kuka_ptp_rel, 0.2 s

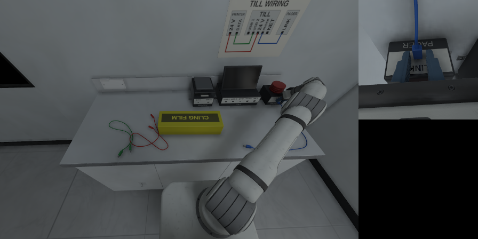R joints 48 66 42 26 55 -61, 663 -553 854, 47 1 -88, -2 100 0, 24. Torso joints 440. Base. Head -1 50. Camera 2 148 1467, 64 -2 -77, -3 -100 0

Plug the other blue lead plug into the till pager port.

PTP_REL {A1 1.50, A2 -4.82, A3 6.67, A4 2.97, A5 1.81, A6 -6.88}
